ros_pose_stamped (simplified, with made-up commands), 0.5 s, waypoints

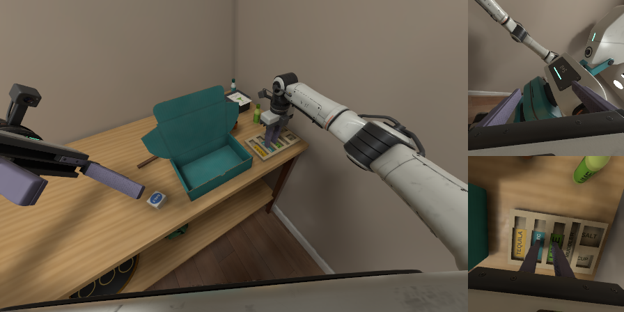R 624 -202 17, 0 -1 -100, 49 -87 1, 30. L 261 171 317, -44 -89 -7, -44 15 89, 128. Base. Head -4 50. Camera 147 -5 508, 64 -5 -77, -7 -100 0
right_pose: {position: {x: 0.6240, y: -0.2022, z: 0.0171}, orientation: {x: 0.968, y: 0.252, z: 0.000, w: 0.003}}
right_gripper: {position: 0.0301}
left_pose: {position: {x: 0.2607, y: 0.1706, z: 0.3167}, orientation: {x: 0.652, y: -0.330, z: 0.007, w: 0.682}}
left_gripper: {position: 0.1280}
base: {forward: 0.0000, left: 0.0000, turn_left: 0.000}
head: {pan: -0.071, tilt: 0.872}

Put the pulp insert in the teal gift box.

right_pose: {position: {x: 0.6239, y: -0.2022, z: 0.0171}, orientation: {x: 0.968, y: 0.252, z: 0.004, w: 0.004}}
right_gripper: {position: 0.0081}
base: {forward: -0.0001, left: -0.0001, turn_left: 0.000}
